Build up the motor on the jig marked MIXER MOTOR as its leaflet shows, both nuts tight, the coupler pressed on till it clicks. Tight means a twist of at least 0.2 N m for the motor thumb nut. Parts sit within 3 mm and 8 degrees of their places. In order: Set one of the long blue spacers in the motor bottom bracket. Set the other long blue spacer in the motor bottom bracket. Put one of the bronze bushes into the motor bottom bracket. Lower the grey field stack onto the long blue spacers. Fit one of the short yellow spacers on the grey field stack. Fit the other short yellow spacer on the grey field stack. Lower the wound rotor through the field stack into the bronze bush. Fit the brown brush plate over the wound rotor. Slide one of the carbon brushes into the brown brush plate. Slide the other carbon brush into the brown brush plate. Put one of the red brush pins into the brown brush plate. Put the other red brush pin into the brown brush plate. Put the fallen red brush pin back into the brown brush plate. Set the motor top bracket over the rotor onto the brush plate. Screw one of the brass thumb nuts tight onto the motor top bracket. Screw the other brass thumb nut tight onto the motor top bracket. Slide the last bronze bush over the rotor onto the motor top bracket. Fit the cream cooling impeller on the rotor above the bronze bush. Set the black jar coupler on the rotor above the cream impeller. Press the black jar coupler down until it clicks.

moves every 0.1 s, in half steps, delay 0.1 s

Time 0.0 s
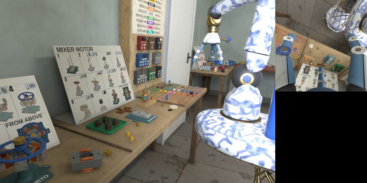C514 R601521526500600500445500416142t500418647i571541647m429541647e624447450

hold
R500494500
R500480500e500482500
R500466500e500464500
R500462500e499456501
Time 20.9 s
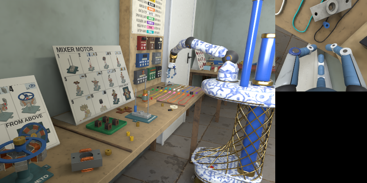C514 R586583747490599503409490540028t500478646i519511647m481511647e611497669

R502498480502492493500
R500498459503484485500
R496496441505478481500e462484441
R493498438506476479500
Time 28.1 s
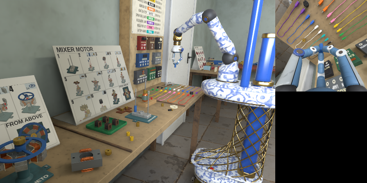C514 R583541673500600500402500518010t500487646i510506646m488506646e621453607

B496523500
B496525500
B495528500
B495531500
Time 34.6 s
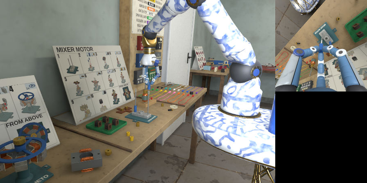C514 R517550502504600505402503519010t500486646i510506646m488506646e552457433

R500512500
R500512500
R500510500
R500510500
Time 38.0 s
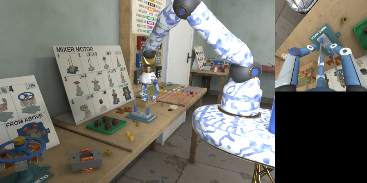C514 R516570502504600505402503519028t500478647i519511647m481511646e543466437

R510400518e537466495
R521438548500498500500
R535482577500494500500
R542520592497494500500
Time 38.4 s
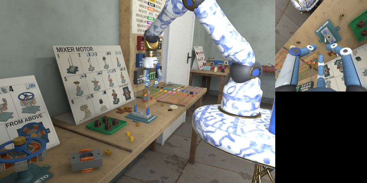C514 R520554508503600505402502518029t500477647i519511647m480511646e550459436

R543540594497494500500e478526577
R542550590498494501500e476534579
R542550590500494503500e483534581
R542550590500494503500e489536584
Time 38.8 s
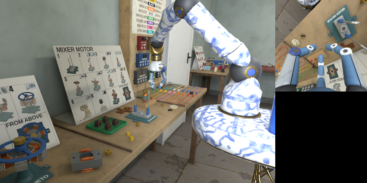C514 R529562528503600503401502513029t500477647i519511647m480511646e546464453

R543550591498494501500e494542588
R540550591498494501500e500546588
R541550588500494503500e505550586
R537556581500496503500
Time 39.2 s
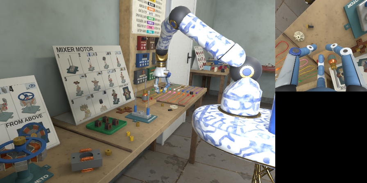C514 R538573547501600501400501508029t500477647i519511647m480511646e545473472

R532560567501496502500
R520556543501496502500
R509546521
R502526506
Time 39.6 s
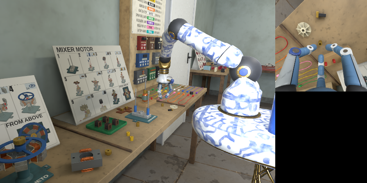C514 R544585559500600500400500506029t500477647i519511647m480511646e547483486

hold
hold
hold
hold
hold
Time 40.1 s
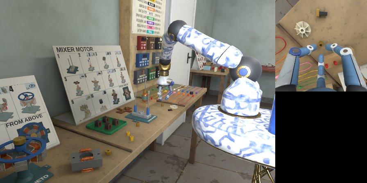C514 R544587559500600501400500506029t500477647i519511647m480511646e547485488

R500500500
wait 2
R500514500
R500528500497500500500
R503534500
R503532500
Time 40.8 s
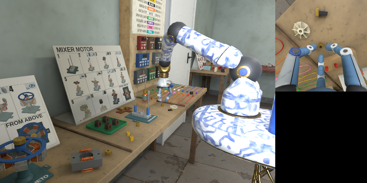C514 R544591559500600500400500506029t500477647i519511647m480511646e547487489

R500526500
R500520500
hold
hold
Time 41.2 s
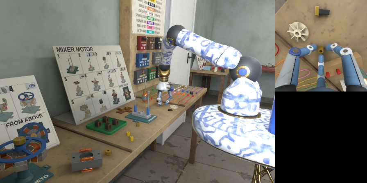C514 R544596559500600500400500506029t500477647i519511647m480511646e546490491

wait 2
R500500500t500503500i498499500m502499500
Rt500506500i496497500m504498500
hold
Rt500506500i496497500m504498500
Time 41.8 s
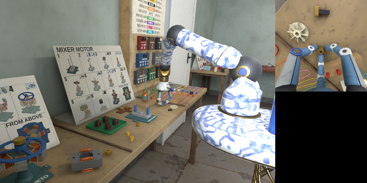C514 R544596559500600500400500506024t500481647i517510647m482510646e546490491

Rt500506500i495498500m504498500
Rt500505500i495498500m504498500
Rt500506500i495498500m504498500
Rt500504500i497498500m504498500
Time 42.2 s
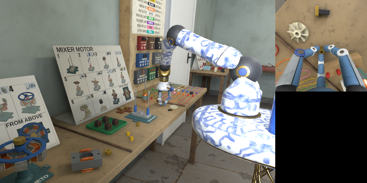C514 R544596559500600500400500506013t500487647i513508647m486508647e546490491

Rt500503498i496497498m504498498
Rt500506496i492495495m508495495
Rt500509494i488493492m511493492
Ri489494493m511494494
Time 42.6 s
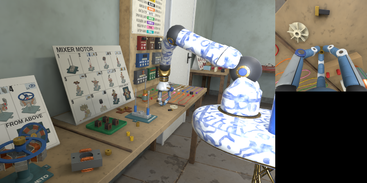C514 R544596559500600500400500506011t500489647i512507647m487507646e546490491

Rt500508496
hold
hold
R497476497e496490488
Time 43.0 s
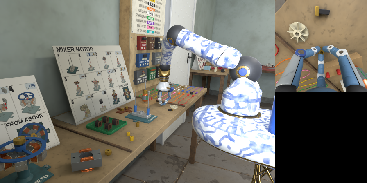C514 R544596559500600500400500506010t500489646i511507646m487507646e546490491

R494450492500498500500
R480434470
R467432450
R454438431
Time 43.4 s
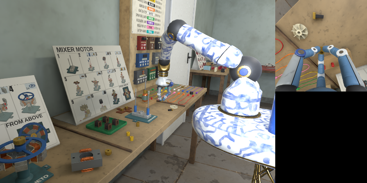C514 R541586555500600500400500505010t500489646i511507646m487507646e546484486

R448444424499498498500e486454426
R448448421e488460425
R448450421498498501500e495462427
R448450421498498501500
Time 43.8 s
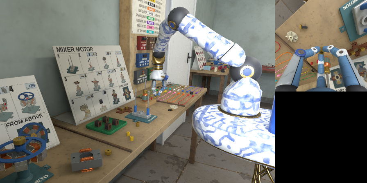C514 R530574539500600500400500504010t500489646i511507646m487507646e543474471

R447450422
R446450421497498500500
R447452419i490495495m511494494
R446460418499498498500e506480438
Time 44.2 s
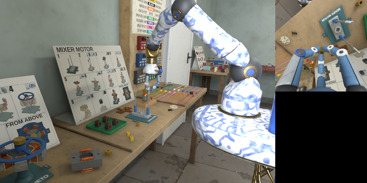C514 R519563523500600499400500502010t500489646i511507646m487507646e544466456

R446478421500498500500e500490443
R459524440500498500500e487510465
R474570462e474528487
R487594484e467538507
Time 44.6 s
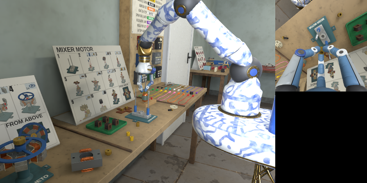C514 R509564508500600500400500501010t500489646i511507646m487507646e544464445

R496592495498500501500e469540515
R502574499
R503552500
R501526502
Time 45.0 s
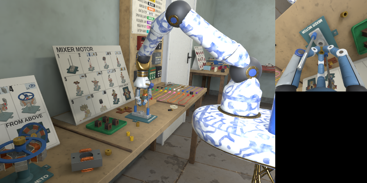C514 R508580507500600499400500501010t500489646i511507646m487507646e538472447

hold
hold
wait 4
R502502499
R503504500
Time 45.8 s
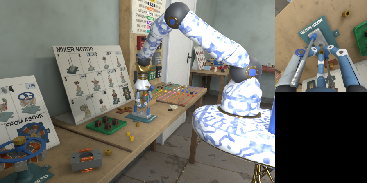C514 R508584507500600499400500501010t500489646i511507646m487507646e537473448

R503508500
R503508500
R502508499
R502508499
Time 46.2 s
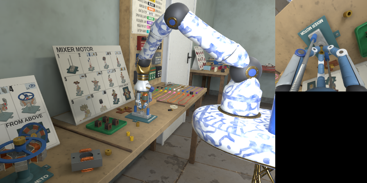C514 R509585507500600499400500501010t500489646i511507646m487507646e537474448

R500510500
R500510500
R500510500
R501510502
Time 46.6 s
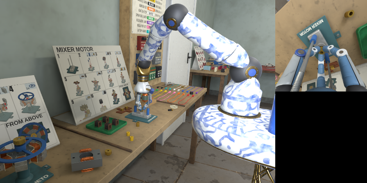C514 R509587507500600499400500501010t500489646i511507646m487507646e536475449

hold
R500500500t499507497i490496495
hold
R500500500
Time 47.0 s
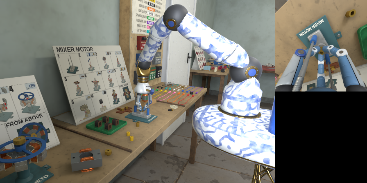C514 R509588507500600499400500501010t500489646i511506646m487507646e536475449

R500500500
hold
hold
hold
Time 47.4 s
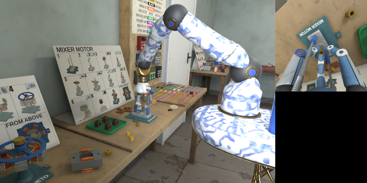C514 R509588507500600499400500501010t500489646i511507646m487507646e536475449

hold
R503500500
R504502499t499508496m512494493
R504502499
R500500500
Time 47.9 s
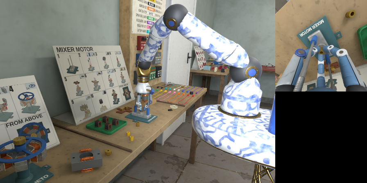C514 R509588507500600499400500501010t500489646i511507646m487507646e536475449

R498502501
hold
hold
R500500500
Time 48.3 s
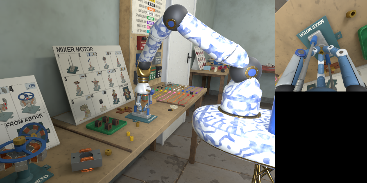C514 R509588507500600499400500501010t500489646i511507646m487507646e536475449

Rt499507496i491496495m512494494
hold
hold
Rt499504498i495497498m507497497
Rt500501500i499500500m501500500
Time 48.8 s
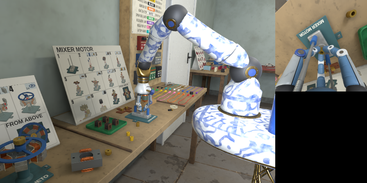C514 R509589507500600499400500501010t500489646i511507646m487507646e536475449

Rt500499500i501500500m499500500
Rt500498500i501501500m499500500
Rt500498499i502501499m498501499
Rt500497500
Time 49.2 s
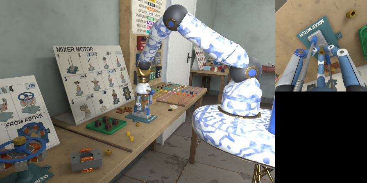C514 R509589507500600499400500501013t500487646i513508647m485508646e536475449

Rt500497500i503502500m497502500
Rt500496500i502501500m498501500
Rt500496500m499501500
Ri501500500m501500500
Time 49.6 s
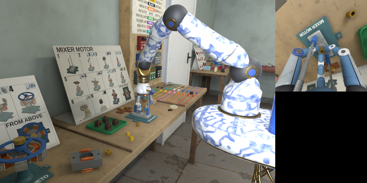C514 R509589507500600499400500501019t500484646i515509646m483509646e536475449

Rm501500501
hold
hold
R500474500t500494500i506503500m495503500
R500444500t500488501i511506501m490506500
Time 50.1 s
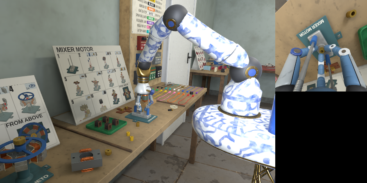C514 R509588507500600499400500501021t500481646i516509646m483509647e536475449

R502416499t500484501i515508501m486508500
R499400498t500482500i516509500m484509500e534456478
R499392498t500482500i517510500m483510500e535456477
R496392493500498500500t500482500i517510500m483510500e538458477
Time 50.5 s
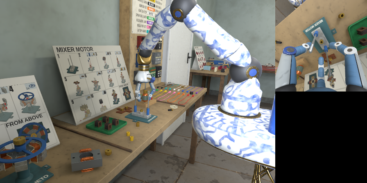C514 R509570507499600499400499501057t500463647i531518647m469518647e542467446

R489406468500486500500t500482500i517510500m483510500e538462471
R478426441499474498500
R466464417499462498500
R460498404500454500500
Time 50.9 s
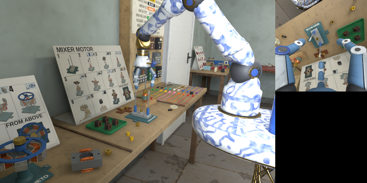C514 R506552498499600499401499488097t500443647i549528647m451528647e550459439

R459518396500452500500
R459522396500452500500e504502458
R461522398500452500500
R459522396500452500500
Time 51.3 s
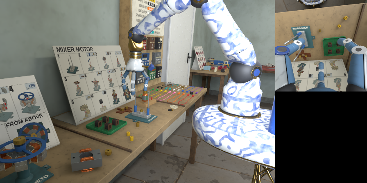C514 R497555477500600499411500454100t500442647i550529647m450529647e553457431

R461522398500454500500
R459524396500454500500
R459524396500452500500e489518465
R459522396500452500500e488520463
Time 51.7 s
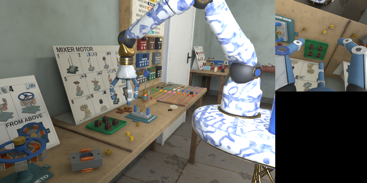C514 R488560455500600500432500426100t500442647i550529647m450529647e552458424

R459522396498452501500e486522467
R459522399498454501500e486524470
R461522398498454501500e483528470
R461522398500452500500e482532468
